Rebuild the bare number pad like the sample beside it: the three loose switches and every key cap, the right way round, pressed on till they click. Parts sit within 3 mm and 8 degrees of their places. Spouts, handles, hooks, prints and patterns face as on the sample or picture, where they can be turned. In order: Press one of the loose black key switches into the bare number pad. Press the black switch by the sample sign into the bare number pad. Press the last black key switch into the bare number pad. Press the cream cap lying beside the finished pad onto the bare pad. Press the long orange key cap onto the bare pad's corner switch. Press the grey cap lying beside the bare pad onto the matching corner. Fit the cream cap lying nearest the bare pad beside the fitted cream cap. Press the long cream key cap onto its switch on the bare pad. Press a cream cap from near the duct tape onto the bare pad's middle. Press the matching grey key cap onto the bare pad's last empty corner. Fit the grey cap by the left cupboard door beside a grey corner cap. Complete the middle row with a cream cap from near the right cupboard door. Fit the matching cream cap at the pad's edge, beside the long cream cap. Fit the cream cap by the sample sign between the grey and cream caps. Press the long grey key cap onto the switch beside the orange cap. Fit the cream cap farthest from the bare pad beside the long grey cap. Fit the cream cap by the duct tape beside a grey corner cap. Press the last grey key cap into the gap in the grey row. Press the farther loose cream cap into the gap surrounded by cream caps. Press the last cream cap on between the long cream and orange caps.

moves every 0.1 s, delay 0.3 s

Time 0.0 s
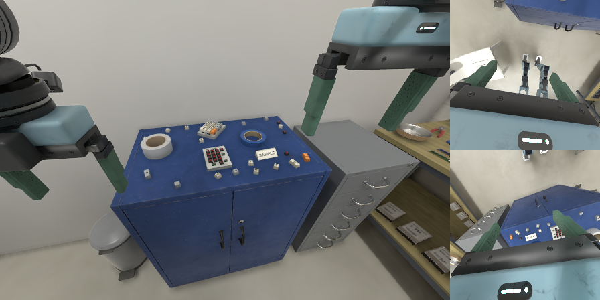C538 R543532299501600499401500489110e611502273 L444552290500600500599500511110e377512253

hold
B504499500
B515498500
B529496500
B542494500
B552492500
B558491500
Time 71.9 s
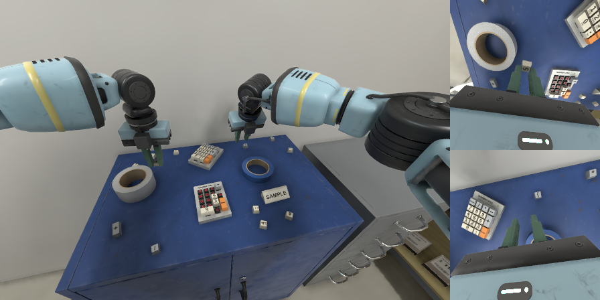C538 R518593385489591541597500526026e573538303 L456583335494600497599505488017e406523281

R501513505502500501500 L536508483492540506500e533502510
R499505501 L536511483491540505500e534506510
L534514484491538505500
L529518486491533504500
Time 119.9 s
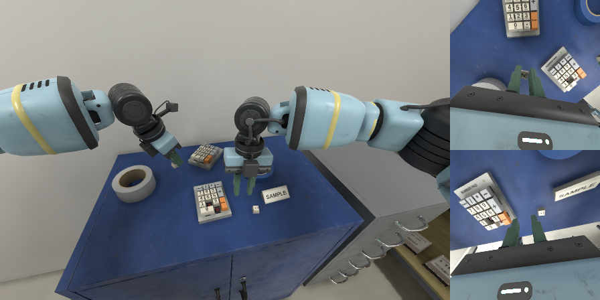C538 R515596317497596473600505508025e587538301 L469585339526594522565500424017e395532278

R505508497495500498500 L530520471502517496500
R501505499 L517517484501510498500
L506511494
R500501500500500500500 L501505499
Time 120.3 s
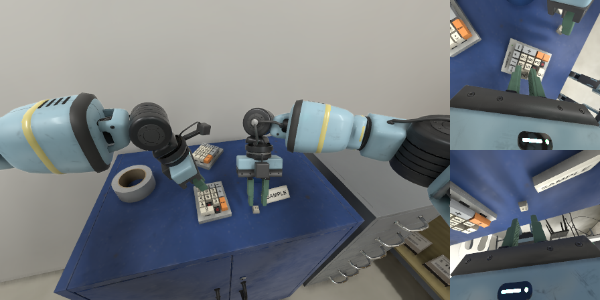C538 R522600313501586449600501504025e587543301 L488591321537592512532500405017e398536280

L500503499
hold
hold
hold
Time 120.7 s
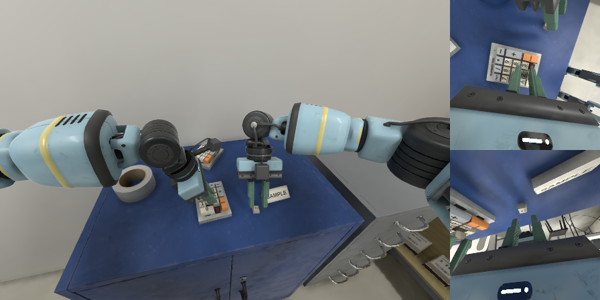C538 R522601313502586449600500504025e587544301 L491595318539592511526500404017e399538281

R499505500 L500504501
R499510500 L500507501
R499512500 L500508500
R499509500 L500506500
R500506500
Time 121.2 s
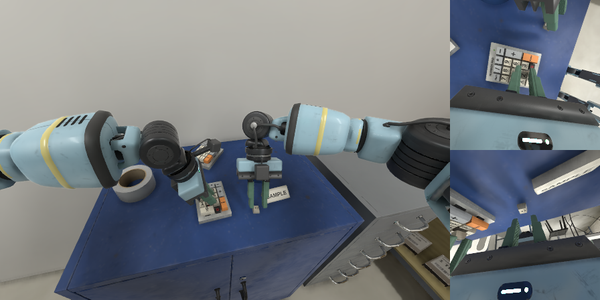C538 R522603313502586449600500504025e587545301 L491597318539592511526500404017e399539281

R500503500 L500501500
hold
hold
R500500500500500500490 L500501500500500500503
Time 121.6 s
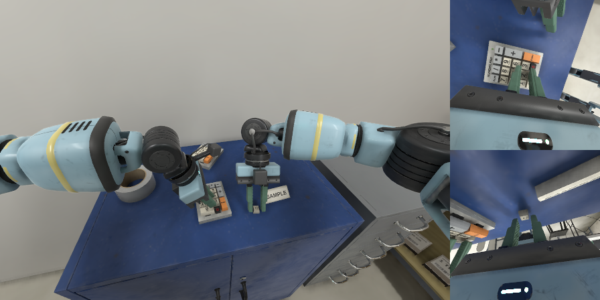C538 R522606313502586449600500504025e586546301 L491598318539592511526500404017e399540281

hold
hold
hold
hold
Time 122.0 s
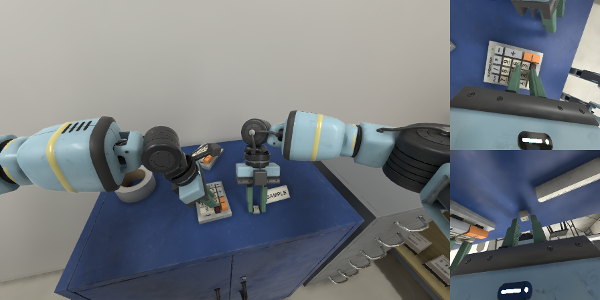C538 R522606313502586449600500504025e586546301 L491598318539592511526500404020e399540281

hold
L500499500
L500497500
L500496500500500499480
hold
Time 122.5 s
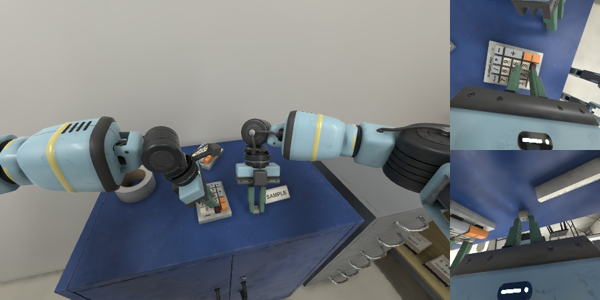C538 R522606313502586449600500504017e586546301 L491598318539592511526500404020e399540281

L500499500500500500500
hold
L500502501
L500505500
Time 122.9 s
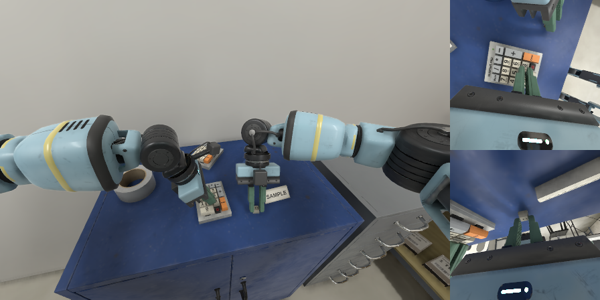C538 R522606313502586449600500504017e586546301 L491597318540591511526500404000e399540281

L500507500
L500508500
L500510500
L500509500e502501501
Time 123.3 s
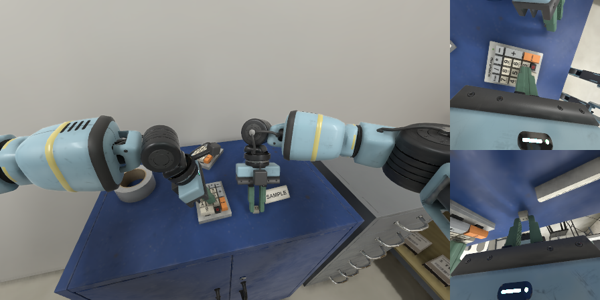C538 R522606313502586449600500504017e586546301 L491598318539591511526500404000e399541281

hold
L500509500
hold
hold
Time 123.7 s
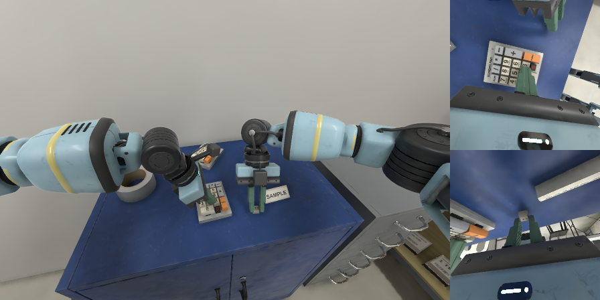C538 R522606313502586449600500504017e586546302 L491599318540591511527500404000e399540282

hold
hold
R500500502
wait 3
R500497501 L500506500
